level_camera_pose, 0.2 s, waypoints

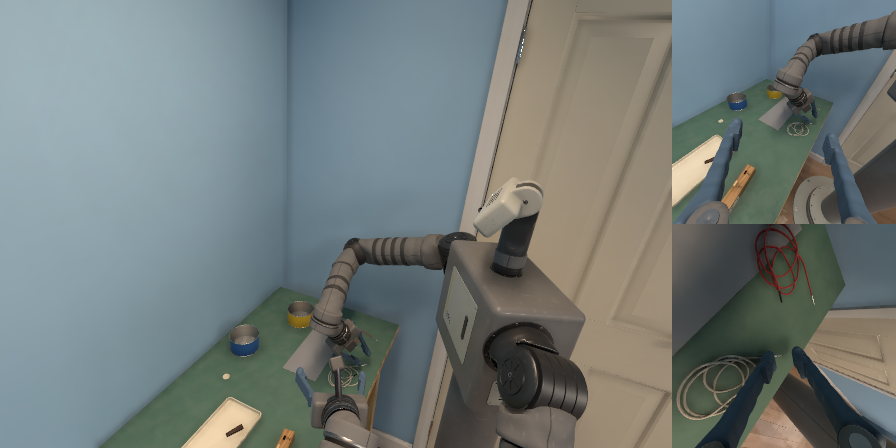R 133 846 893, 50 81 30, 69 -59 43, 26. L 25 617 580, -9 40 91, 99 8 6, 124. Camera 887, 2 39 92, 100 -6 0
R533712473550581530569441543026 L506654395491540591599508506124

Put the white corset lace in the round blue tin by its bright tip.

R533713474550581531569442543026
